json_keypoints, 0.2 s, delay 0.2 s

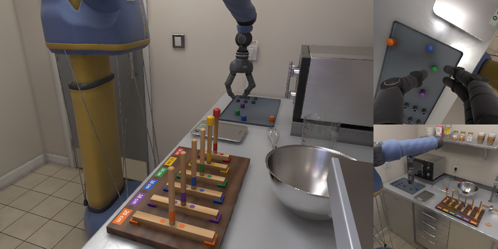R 698 -26 118, -1 0 -100, -97 -25 1, 33, tips 0 -28 176, 15 27 178, -15 28 178. Base. Camera 809 -1371 498, -25 89 -38, 96 27 0
{"arm": {"points": [699.3, -25.4, 237.9, 723.7, -19.0, 117.6, 672.2, -32.4, 118.2], "thumb": [0.0, -28.4, 176.2], "index": [15.2, 27.1, 177.9], "middle": [-15.2, 27.6, 178.0]}, "base": [0.0, 0.0, 0.000]}

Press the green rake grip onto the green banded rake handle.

{"arm": {"points": [700.3, -7.3, 198.2, 725.3, -0.1, 78.1, 673.9, -13.5, 78.3], "thumb": [0.0, -28.6, 176.3], "index": [15.2, 27.2, 177.8], "middle": [-15.2, 27.1, 177.5]}, "base": [0.0, 0.1, 0.000]}
